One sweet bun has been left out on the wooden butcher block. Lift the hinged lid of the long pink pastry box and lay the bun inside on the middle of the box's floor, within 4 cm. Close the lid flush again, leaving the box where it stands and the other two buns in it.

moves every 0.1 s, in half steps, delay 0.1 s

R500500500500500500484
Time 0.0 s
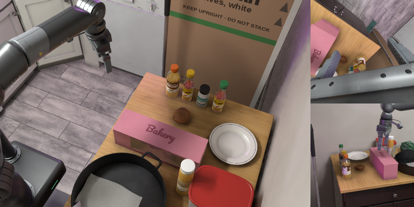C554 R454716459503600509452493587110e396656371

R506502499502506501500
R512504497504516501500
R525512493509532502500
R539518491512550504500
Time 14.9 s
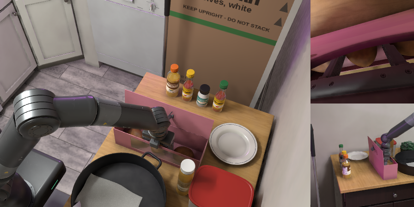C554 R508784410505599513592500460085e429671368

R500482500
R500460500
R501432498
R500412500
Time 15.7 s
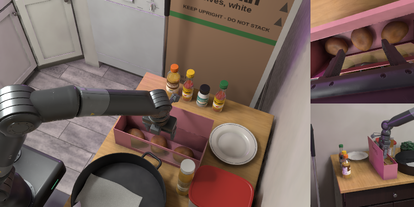C554 R509754412508598518592500460085e417664366

R517386530522500491500
R517388535523500489500
R521402545524500491500
R524428555523500492500
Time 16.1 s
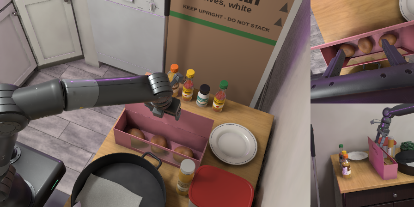C554 R512732419514593533592500460085e412661364

R525474558518500493500
R520514550512500494500
R515542531508500496500
R502546507507500498500
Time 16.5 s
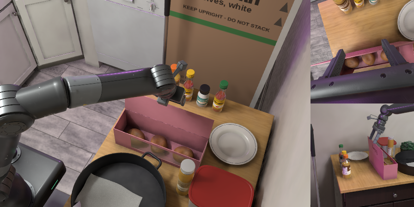C554 R517732429518589541592500461085e416663365

R485530469514500495500
R472512437522500491500
R467510416526500489500
R466522421526500489500
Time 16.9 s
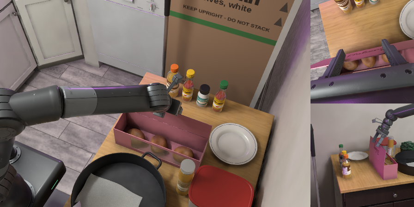C554 R512737419522582552592500461085e409660358

R471538429526500489500e461488472
R472550437527500490500
R478560449524500491500
R484562461520500493500
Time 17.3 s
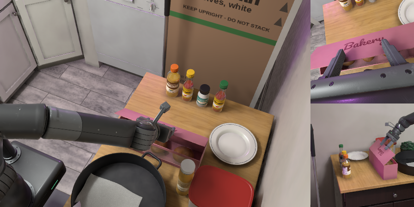C554 R507746406528570566592500461085e404658352

R491554478514500495500
R494542488508500496500
R496530495
R498520496
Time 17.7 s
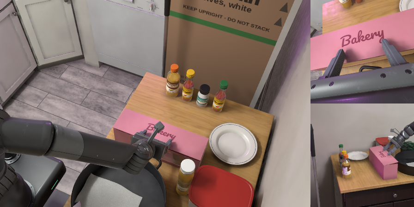C554 R506756402530564570592500461085e407660347

R500510500
hold
R500502500
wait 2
R498486496499500502525
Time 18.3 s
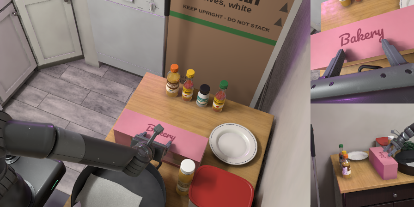C554 R506757402531564571592500460085e408661347

R496468492
R493444482500500500500
R490432473
R486428462
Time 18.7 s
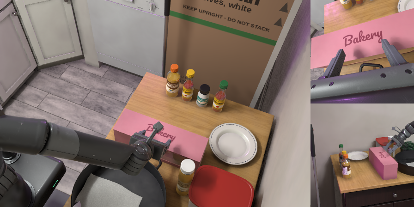C554 R504747399530564570592500460090e401658349

R484434461
R487448468
R491464478
R496482489
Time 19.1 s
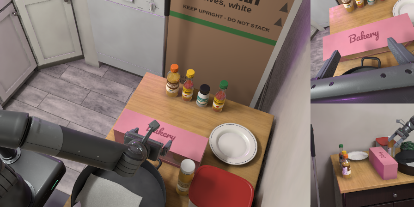C554 R501736393530564570592500460110e394656352

hold
R500500500
hold
hold
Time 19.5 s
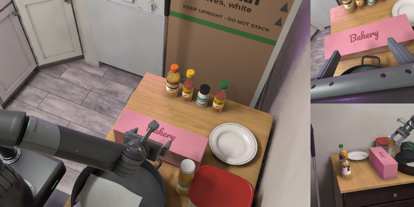C554 R501736392530564570592500461110e393655352

hold
hold
hold
hold
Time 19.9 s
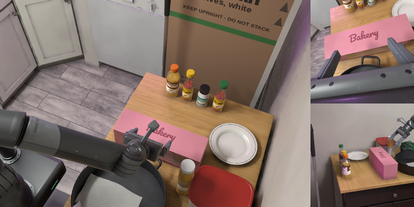C554 R501736392530564570592500461110e393655352

hold
hold
hold
hold
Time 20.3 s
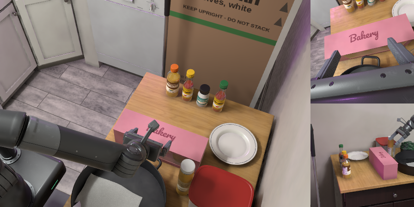C554 R501736392530564570592500461110e393655352

done
